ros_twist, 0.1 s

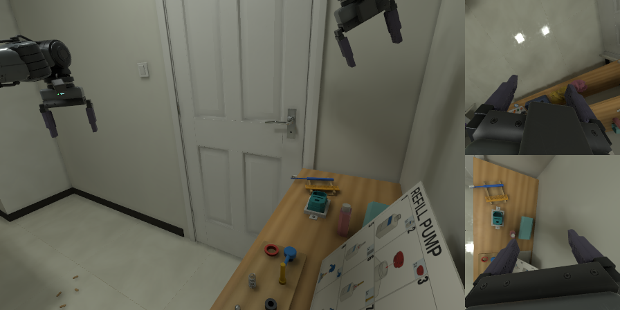R 18 -763 501, -12 -47 -88, -50 -73 46, 94. L 392 -24 327, 0 0 -100, 0 -100 0, 94. Base. Camera -414 -210 479, 87 -34 -36, -39 -92 -5

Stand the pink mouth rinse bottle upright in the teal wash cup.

right_twist: {linear: {x: -0.088, y: 0.062, z: -0.111}, angular: {x: 0.62, y: -0.36, z: -0.69}}
right_gripper: {position: 0.094}
left_twist: {linear: {x: 0.000, y: 0.000, z: 0.000}, angular: {x: 0.00, y: 0.00, z: 0.00}}
left_gripper: {position: 0.094}
cmd_vel: {linear: {x: 0.000, y: 0.000}, angular: {z: 0.00}}
